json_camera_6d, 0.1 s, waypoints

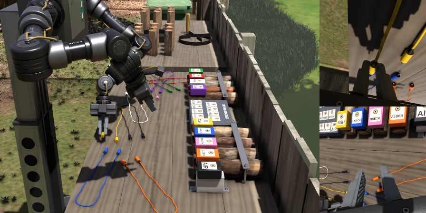R -28 -7 1357, 36 61 71, 27 66 -70, 27. L -243 110 1696, 0 98 -20, 100 0 -1, 12. Base. Camera 1701, 0 -91 -42
{"right": {"position": [-0.028, -0.007, 1.357], "rotation": [0.893, -0.443, -0.080, 0.265, 0.660, -0.703], "gripper": 0.027}, "left": {"position": [-0.243, 0.110, 1.696], "rotation": [0.005, 0.201, 0.980, 1.000, 0.004, -0.006], "gripper": 0.012}, "base": [0.000, 0.000, 0.000]}

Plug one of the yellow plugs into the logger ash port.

{"right": {"position": [-0.028, -0.008, 1.358], "rotation": [0.889, -0.451, -0.083, 0.264, 0.651, -0.712], "gripper": 0.027}, "left": {"position": [-0.244, 0.083, 1.683], "rotation": [0.005, 0.203, 0.979, 1.000, 0.005, -0.006], "gripper": 0.000}, "base": [0.000, 0.000, 0.000]}
